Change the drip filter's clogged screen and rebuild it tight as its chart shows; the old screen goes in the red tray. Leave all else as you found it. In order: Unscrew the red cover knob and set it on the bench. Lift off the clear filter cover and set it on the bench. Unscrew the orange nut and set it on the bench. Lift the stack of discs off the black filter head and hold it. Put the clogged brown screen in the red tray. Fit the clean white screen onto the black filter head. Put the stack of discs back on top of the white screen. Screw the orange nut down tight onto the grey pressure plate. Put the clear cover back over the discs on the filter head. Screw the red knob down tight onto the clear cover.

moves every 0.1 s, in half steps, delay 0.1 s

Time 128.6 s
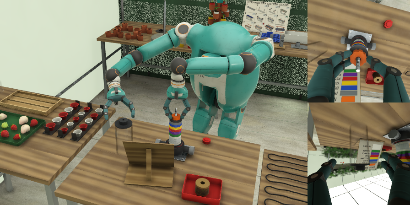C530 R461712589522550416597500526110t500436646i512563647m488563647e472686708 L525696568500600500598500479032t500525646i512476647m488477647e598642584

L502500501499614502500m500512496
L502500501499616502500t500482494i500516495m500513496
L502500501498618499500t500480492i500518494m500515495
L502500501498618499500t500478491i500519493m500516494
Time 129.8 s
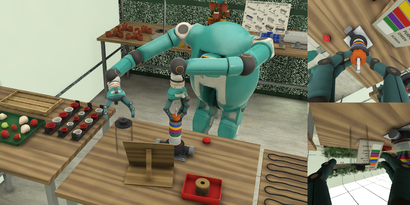C530 R461712589522550416597500526110t500436646i512563647m488563647e472686708 L525696568500600500408500462029t500524645i512478646m488479646e598644584

L504500498498616499500
L505498497500616500500
L504500495500618500500
L503500497499618502500
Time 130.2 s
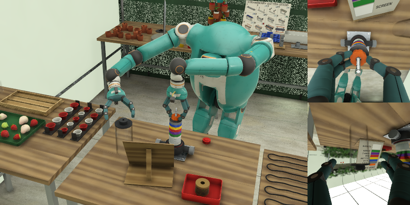C530 R461712589522550416597500526110t500436646i512563647m488563647e472686708 L525696568500600500411500547029t500524645i512478646m488479646e598644584

L503498497499616502500
L503498497500616500500
L503500497498618499500
L501498496500618500500
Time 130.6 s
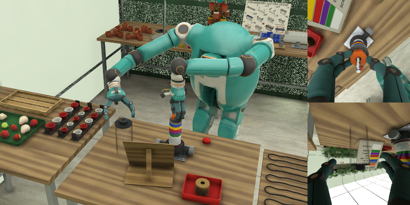C530 R461712589522550416597500526110t500436646i512563647m488563647e472686708 L525696568500600500479500598029t500524645i512477646m488479646e598645584

L500498497500616500500
L500498497499616502500
L501498498499618502500
L501500498500610500500t500479492i500517495m500514496
